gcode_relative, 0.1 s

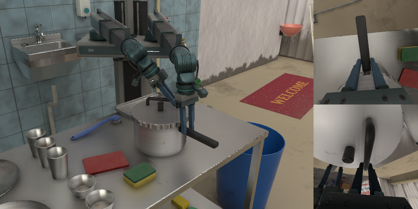R 801 288 989, 3 61 -79, -98 17 9, 14. L 931 336 941, 8 8 -99, 70 -71 0, 28. Camera 1864 273 1455, -91 -5 -41, -5 100 0

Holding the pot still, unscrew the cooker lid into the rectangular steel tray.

T1 G91 G1 X-3.5 Y-2.7 Z0.0 A0.2 B-0.9 C4.0 S0.0
T2 G91 G1 X0.0 Y0.0 Z0.0 A0.0 B0.0 C0.0 S0.0
